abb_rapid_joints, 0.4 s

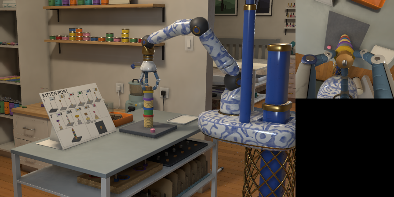R joints -51 31 -50 92 24 70 99, 515 124 250, -1 0 -100, -22 -97 1, 49, tips 0 -33 146, 28 16 147, -28 16 146. Torso joints 509. Base. Camera -749 2000 620, 55 -81 -19, -83 -56 0
MoveAbsJ [-50.9,30.8,-49.7,91.9,24.4,69.5,99.1], vmax, fine, tool0;
g_MoveTo 49.1;
Set_thumb [0.0,-32.6,146.3];
Set_index [28.1,16.4,146.5];
Set_middle [-28.4,15.9,146.3];
Set_torso [509.3];
Set_base [0.0,0.0,0.0];

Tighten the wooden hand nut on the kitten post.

MoveAbsJ [-43.0,27.4,-37.7,91.3,17.4,68.3,49.3], vmax, fine, tool0;
g_MoveTo 50.8;
Set_thumb [0.0,-33.5,146.3];
Set_index [28.4,16.5,146.5];
Set_middle [-28.9,16.4,146.3];
Set_base [0.1,0.1,0.0];
